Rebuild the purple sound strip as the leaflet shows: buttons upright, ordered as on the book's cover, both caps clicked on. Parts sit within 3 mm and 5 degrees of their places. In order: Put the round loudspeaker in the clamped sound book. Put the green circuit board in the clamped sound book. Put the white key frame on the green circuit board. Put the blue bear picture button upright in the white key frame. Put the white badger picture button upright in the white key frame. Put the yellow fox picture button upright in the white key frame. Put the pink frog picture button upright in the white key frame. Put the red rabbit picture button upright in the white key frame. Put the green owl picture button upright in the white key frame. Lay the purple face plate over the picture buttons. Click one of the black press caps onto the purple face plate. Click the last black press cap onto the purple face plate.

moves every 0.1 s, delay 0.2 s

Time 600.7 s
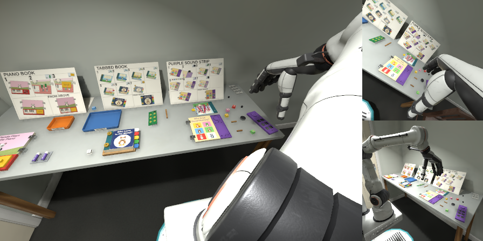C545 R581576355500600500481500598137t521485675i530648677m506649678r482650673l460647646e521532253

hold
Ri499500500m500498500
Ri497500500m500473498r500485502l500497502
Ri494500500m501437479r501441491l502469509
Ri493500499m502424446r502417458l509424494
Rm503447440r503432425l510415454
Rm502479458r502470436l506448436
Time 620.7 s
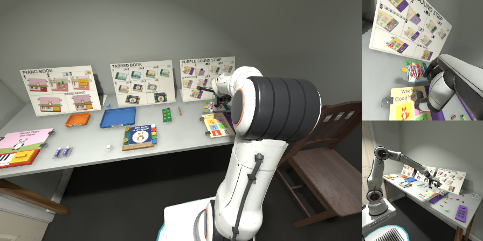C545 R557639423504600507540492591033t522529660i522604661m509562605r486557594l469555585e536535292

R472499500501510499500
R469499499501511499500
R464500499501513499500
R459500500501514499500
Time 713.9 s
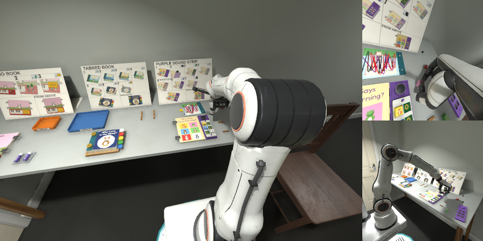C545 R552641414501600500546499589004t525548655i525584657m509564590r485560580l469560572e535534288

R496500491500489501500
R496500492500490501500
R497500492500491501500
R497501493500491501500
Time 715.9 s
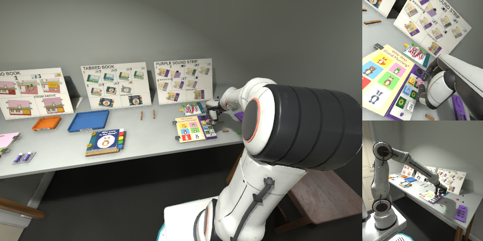C545 R545648400500600500483500599004t525548655i525584657m509564590r485560580l469560572e537532281

R500504499500500503500
R501506500501500504500
R501507500501500505500
R501505499500500504500
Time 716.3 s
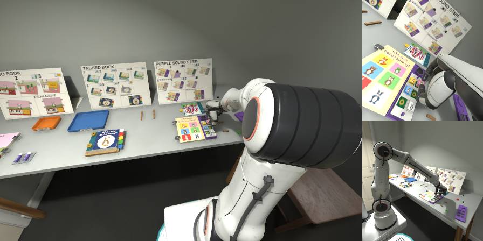C545 R545649399498600500483500599004t525548655i525584657m509564590r485560580l469560572e537532281

R500502499500500502500
hold
hold
hold
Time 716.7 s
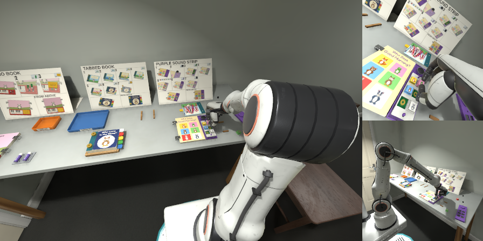C545 R545651400493600501483498599004t525548655i525584657m509564590r485560580l469560572e538532283

R500501500499500501500
R500503500
R500505499
R500503499
hold
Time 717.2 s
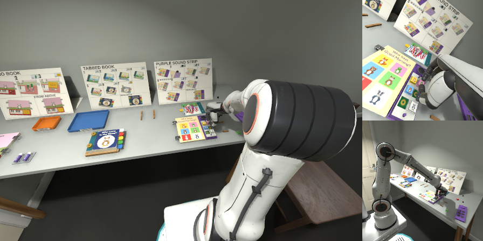C545 R545652400492600500483499599004t525548655i525584657m509564590r485560580l469560572e539533284

hold
Rt500506497i501495498
Rt500502499i500498499
Rt500499500i500501500
Rt500498500
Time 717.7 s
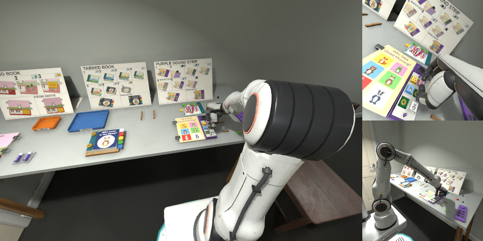C545 R545653400492600500483499599004t525548655i525584657m509564590r485560580l469560572e539533285

Rt500497500i500502500
Rt500499500i500503500m500499505r500498503l500499502
Ri500502500m500499508r500498509l501497507
Rm500500508r500498508l501498505
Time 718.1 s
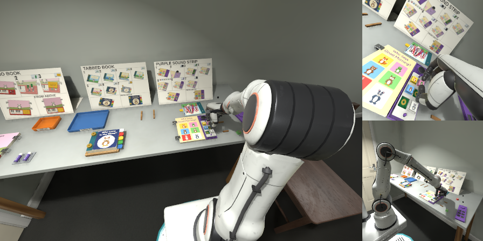C545 R545652400492600500483499599007t524546654i525585657m509563590r485560580l469560572e539533285

Rm500500509l501498507
Rm500499507r500500503l500500504
Rr500500503l500500502
R500497500t500497500i499502499m500500503r500500503l501500502
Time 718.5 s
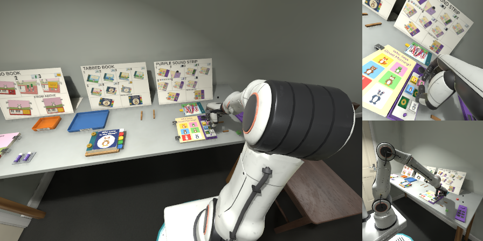C545 R545652399492600500483499599007t525547654i525587657m509562601r486558588l469556580e539533285

R501487501500501500500r500500503
R504477504500503500500i500502500r500500503
R511476514500506499500i500501500l500499502
R517482522500509499500
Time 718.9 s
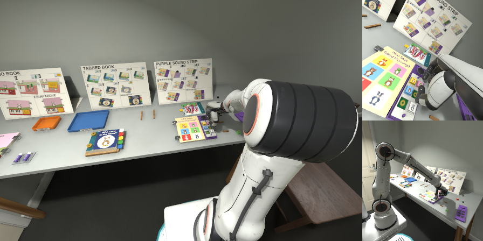C545 R545649400492600500484499599010t524544654i525589656m509562605r486557592l470556583e538533284

R519489526500511499500
R518493524500511498500l501500500
R516496522500511498500
R515497521501511498500
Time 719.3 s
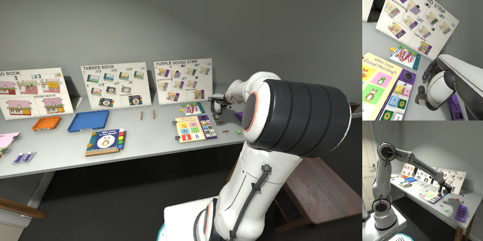C545 R551643408493600500496499600011t524543654i525589656m509562605r486557594l469555585e539533286

R514499519501510498500
R514499518500510498500
R514499519500510498500
R513500518501510498500
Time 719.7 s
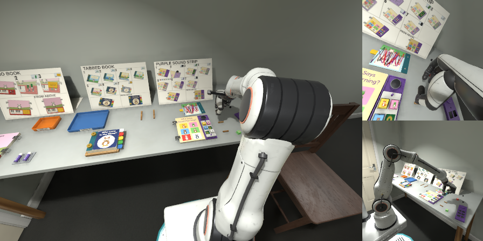C545 R559642418495600501514500599011t524543654i525589656m509562605r486557594l470556584e540535292

R514501519501510498500
R515501520500511498500
R516503522500511498500
R518506524500512498500
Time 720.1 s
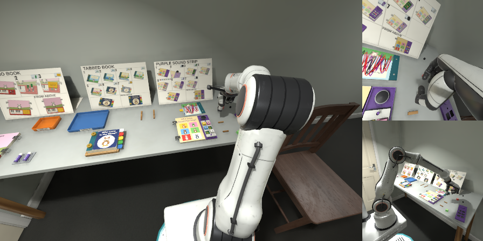C545 R565642427497600501529500596011t524543654i525589656m509562605r486557594l470556584e542538299

R519512526500513498500
R520518526500513498500
R514521518500510498500
R507520509500507498500
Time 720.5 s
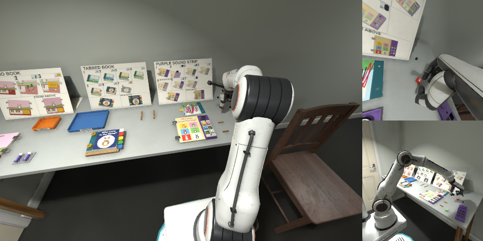C545 R573646438498600500546501589011t524544654i525589656m509562605r486557594l470556584e543543310

R502512502
hold
R500499499
hold
